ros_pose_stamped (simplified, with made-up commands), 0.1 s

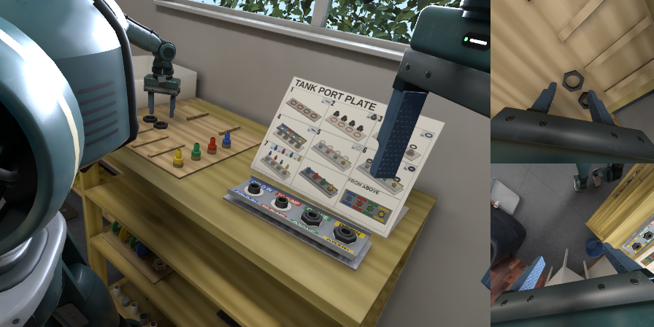R 383 -291 1226, 0 0 -100, 0 100 0, 110. L 199 685 920, -1 1 -100, -97 25 1, 58. Base. Camera 198 -449 1341, 24 85 -46, 97 -20 13
right_pose: {position: {x: 0.3830, y: -0.2906, z: 1.2256}, orientation: {x: 0.000, y: 1.000, z: 0.000, w: 0.000}}
right_gripper: {position: 0.1100}
left_pose: {position: {x: 0.1986, y: 0.6847, z: 0.9205}, orientation: {x: -0.612, y: 0.791, z: 0.008, w: 0.001}}
left_gripper: {position: 0.0584}
base: {forward: 0.0000, left: 0.0000, turn_left: 0.000}

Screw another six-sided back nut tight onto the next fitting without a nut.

right_pose: {position: {x: 0.3831, y: -0.2905, z: 1.2256}, orientation: {x: 0.000, y: 1.000, z: 0.000, w: 0.000}}
left_pose: {position: {x: 0.1982, y: 0.6824, z: 0.9085}, orientation: {x: -0.611, y: 0.791, z: 0.008, w: 0.002}}
base: {forward: -0.0001, left: 0.0001, turn_left: 0.000}
